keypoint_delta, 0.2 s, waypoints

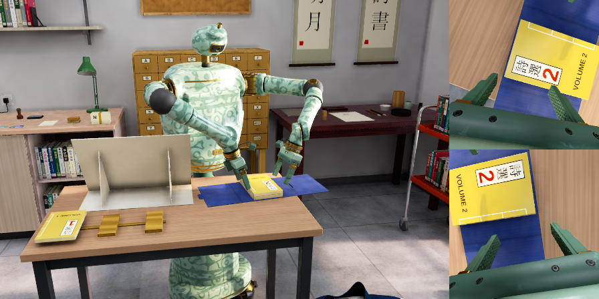R 67 594 1438, 32 94 13, 32 2 -95, 91. L 228 600 1496, -38 92 -13, -32 0 95, 91. Base. Camera 672, 0 30 95, 100 1 0

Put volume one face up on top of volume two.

R502494444498499504509499508 L498495461493499492504498496
